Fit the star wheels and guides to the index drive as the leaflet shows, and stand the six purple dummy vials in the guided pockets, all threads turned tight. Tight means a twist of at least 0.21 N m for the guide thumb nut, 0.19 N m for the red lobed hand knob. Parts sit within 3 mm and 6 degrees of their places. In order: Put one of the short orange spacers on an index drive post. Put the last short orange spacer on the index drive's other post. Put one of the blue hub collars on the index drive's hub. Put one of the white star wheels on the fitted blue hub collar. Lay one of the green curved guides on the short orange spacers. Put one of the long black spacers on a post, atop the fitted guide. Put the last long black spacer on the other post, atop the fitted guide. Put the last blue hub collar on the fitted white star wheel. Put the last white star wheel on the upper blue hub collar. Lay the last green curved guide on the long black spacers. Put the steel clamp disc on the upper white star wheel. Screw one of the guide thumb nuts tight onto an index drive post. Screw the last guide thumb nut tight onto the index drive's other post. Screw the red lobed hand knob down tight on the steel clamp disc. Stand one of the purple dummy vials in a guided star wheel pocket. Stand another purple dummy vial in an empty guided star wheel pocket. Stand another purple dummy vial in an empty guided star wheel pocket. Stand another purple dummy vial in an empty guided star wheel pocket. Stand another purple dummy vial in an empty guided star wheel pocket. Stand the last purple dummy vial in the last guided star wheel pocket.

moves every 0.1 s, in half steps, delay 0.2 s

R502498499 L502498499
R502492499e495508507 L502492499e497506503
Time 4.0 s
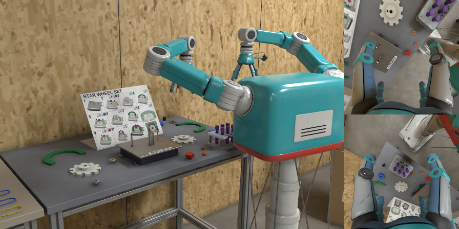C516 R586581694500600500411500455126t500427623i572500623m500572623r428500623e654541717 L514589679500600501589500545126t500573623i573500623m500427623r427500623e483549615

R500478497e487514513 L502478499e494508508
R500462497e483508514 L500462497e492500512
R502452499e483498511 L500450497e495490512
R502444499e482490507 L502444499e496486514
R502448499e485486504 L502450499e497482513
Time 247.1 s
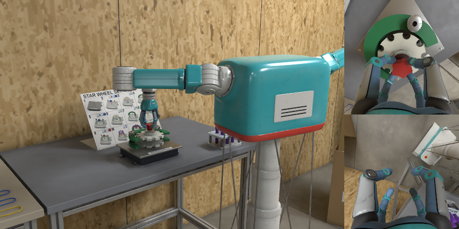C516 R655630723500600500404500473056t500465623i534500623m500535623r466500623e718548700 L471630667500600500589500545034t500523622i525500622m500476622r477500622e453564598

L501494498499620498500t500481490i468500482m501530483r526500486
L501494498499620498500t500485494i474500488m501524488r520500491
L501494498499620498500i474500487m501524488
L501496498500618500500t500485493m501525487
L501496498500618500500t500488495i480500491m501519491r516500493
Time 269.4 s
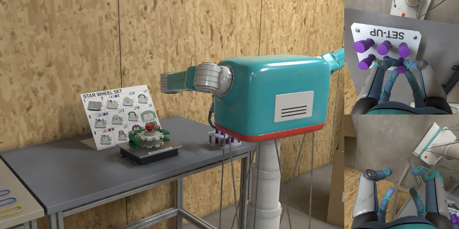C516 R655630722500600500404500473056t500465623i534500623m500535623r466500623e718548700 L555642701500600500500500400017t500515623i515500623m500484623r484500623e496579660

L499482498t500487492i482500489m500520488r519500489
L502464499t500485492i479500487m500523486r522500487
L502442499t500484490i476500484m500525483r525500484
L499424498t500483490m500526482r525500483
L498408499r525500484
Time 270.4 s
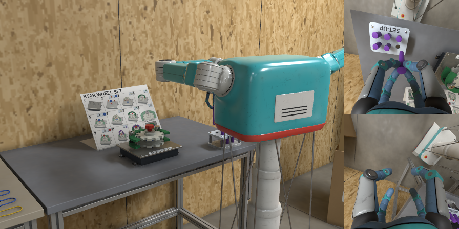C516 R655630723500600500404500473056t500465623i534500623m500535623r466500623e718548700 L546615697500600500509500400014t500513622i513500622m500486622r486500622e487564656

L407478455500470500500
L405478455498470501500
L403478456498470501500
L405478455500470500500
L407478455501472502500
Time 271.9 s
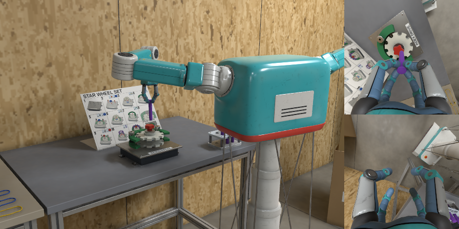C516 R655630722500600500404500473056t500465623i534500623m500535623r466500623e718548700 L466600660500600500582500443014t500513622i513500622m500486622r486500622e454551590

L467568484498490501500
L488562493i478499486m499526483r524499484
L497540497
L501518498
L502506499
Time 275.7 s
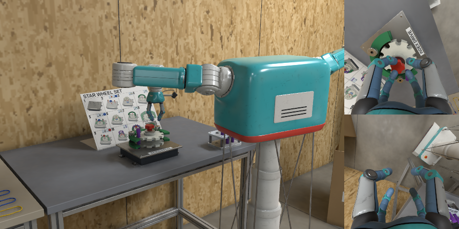C516 R655630723500600500404500473056t500465623i534500623m500535623r466500623e718548700 L484620666499600501571501429030t500522623i522500623m500478623r479500623e454561600

L601506535499528498500
L599506535499528498500
L599506535500530500500
L601506535500530500500
L601506535499530498500
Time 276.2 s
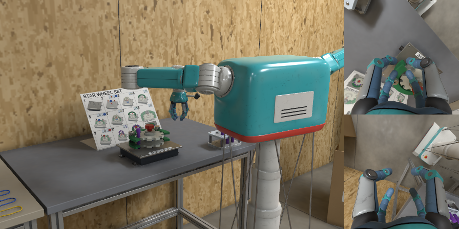C516 R655630722500600500404500473056t500465623i534500623m500535623r466500623e718548700 L514623677499600500546501411030t500522623i522500623m500478624r478500623e460567624

L599506535499530498500
L598504534502530499500
L600506533502528499500
L601506535499528498500
L599506535499530498500
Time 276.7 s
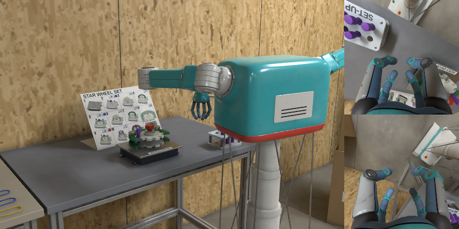C516 R655630722500600500404500473056t500465623i534500623m500535623r466500623e718548700 L538625685499600500522500403030t500522623i522500623m500478624r478500623e477572647

L591510531499528498500
L580516526502524499500
L550522516502514499500
L520524505
L504518499
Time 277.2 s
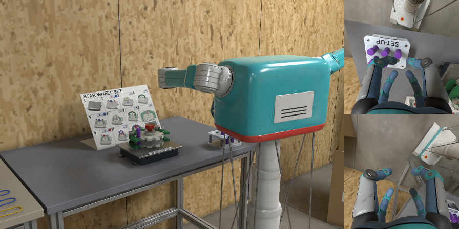C516 R655630723500600500404500473056t500465623i534500623m500535623r466500623e718548700 L560630694500600500500500400030t500522623i522500623m500478624r478500623e496574661

L499508498500502500500
hold
L502500499500500500500
hold
L499498498
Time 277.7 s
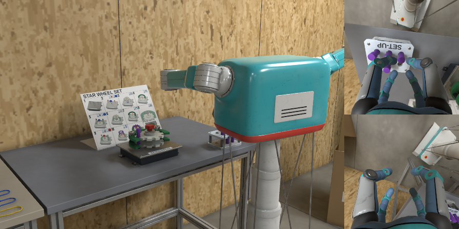C516 R655630722500600500404500473056t500465623i534500623m500535623r466500623e718548700 L561633694500600500499500400030t500522623i522500623m500478624r478500623e496576661

hold
hold
L501508498
L501518498
L502528499
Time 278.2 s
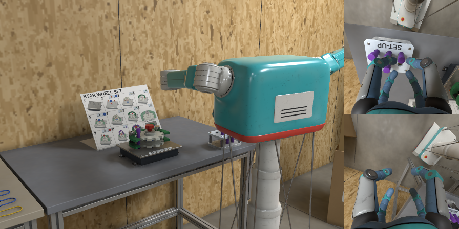C516 R655630722500600500404500473056t500465623i534500623m500535623r466500623e718548700 L561633694500600500499500400030t500522623i522500623m500478624r478500623e496576660

L502532499
L501526498
L499516498t500495500i495500500m500505500r504500500
L500508500m500506500r505500500
Lt500494500i494500500m500506500r505500500
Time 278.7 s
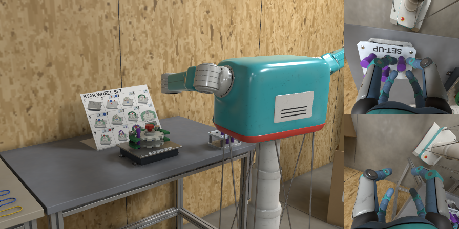C516 R655630722500600500404500473056t500465623i534500623m500535623r466500623e718548700 L561641694500600500499500400026t500520623i520500624m500480624r480500623e497580660

L502500499t500495500i495500500m500505500r505500500
Lt500492496i489500495m500512494r511500495
Lt500485492i479500488m500522487r521500488
Lr519500489
L499494498t500488493i482500490m500519489
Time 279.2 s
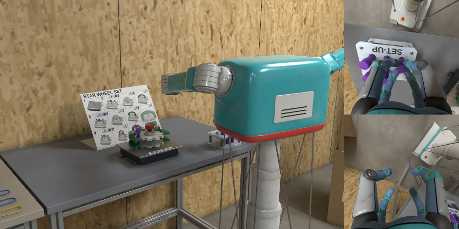C516 R655630722500600500404500473056t500465623i534500623m500535623r466500623e718548700 L561641694500600500499500400015t500514622i514500622m500486623r486500622e497581660

L499482498t500487493i481500490m500520489
L499464498i482500489m500520488
L500444500i481500489
L500426500
L499410498
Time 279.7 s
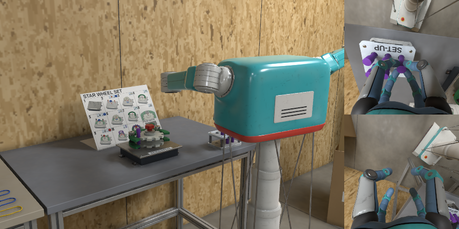C516 R655630722500600500404500473056t500465623i534500623m500535623r466500623e718548700 L561633694500600500499500400014t500514622i513500622m500486623r486500622e497577660

L491404496500496500500
L458426489500488500500
L422456480500478500500
L401474473498472501500
L399478471498470501500
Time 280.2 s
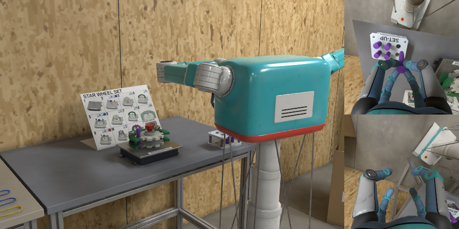C516 R655630723500600500404500473056t500465623i534500623m500535623r466500623e718548700 L552615691500600500508500400014t500514622i513500622m500486623r486500622e488566657

L401480473500472500500
L401480473500472500500
L400480473498470501500
L400482473499472502500
L400482473501472502500
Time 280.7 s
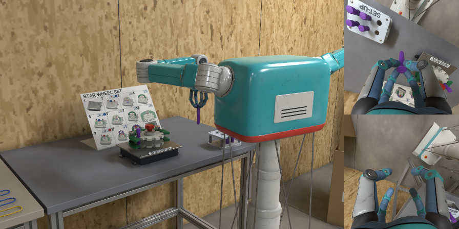C516 R655630722500600500404500473056t500465623i534500623m500535623r466500623e718548700 L521610683500600500538500407014t500514622i513500622m500486623r486500622e468562638

L399480471500472500500
L399480471500472500500i482500490m500519489
L400480473500470500500
L400480473498470501500
L400480473499472502500
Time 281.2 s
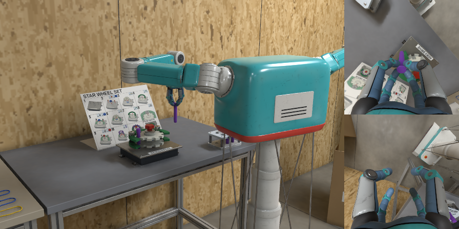C516 R655630722500600500404500473056t500465623i534500623m500535623r466500623e718548700 L496605677501600500559500419014t500514622i514500622m500486623r486500622e457558616

L400482473501472502500
L401480473500472500500
L401482473500470500500
L404488474501472502500
L420516478499478502500
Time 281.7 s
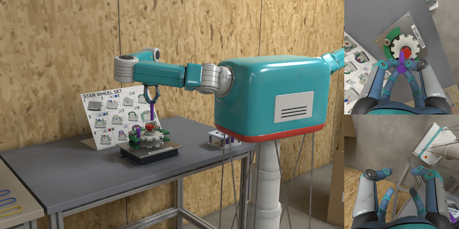C516 R655630722500600500404500473056t500465623i534500623m500535623r466500623e718548700 L469601670501600500579499439014t500514622i514500622m500486623r486500622e454555599

L443544482498484501500
L470548489500492500500
L491534496
L502518499
L504508499
